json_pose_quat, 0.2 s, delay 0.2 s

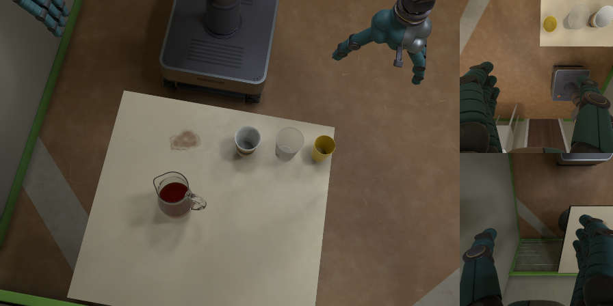R 686 -513 402, 0 0 -100, 0 100 0, 202, tips 0 -119 232, 37 116 235, 0 116 235, -37 116 235. L 649 559 424, 0 0 -100, 0 -100 0, 202, tips 0 120 232, 37 -117 234, 0 -117 234, -37 -117 234. Camera 1476 202 1701, -34 -2 -94, -17 98 4
{"right": {"position": [0.686, -0.513, 0.402], "rotation": [0.000, 0.000, -1.000, 0.000], "gripper": 0.202, "thumb": [0.000, -0.119, 0.232], "index": [0.037, 0.116, 0.235], "middle": [0.000, 0.116, 0.235], "ring": [-0.037, 0.116, 0.235]}, "left": {"position": [0.649, 0.559, 0.424], "rotation": [0.000, 1.000, 0.000, -0.001], "gripper": 0.202, "thumb": [0.000, 0.120, 0.232], "index": [0.037, -0.117, 0.234], "middle": [0.000, -0.117, 0.234], "ring": [-0.037, -0.117, 0.234]}}

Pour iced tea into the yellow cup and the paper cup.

{"right": {"position": [0.686, -0.513, 0.392]}, "left": {"position": [0.650, 0.559, 0.414]}}
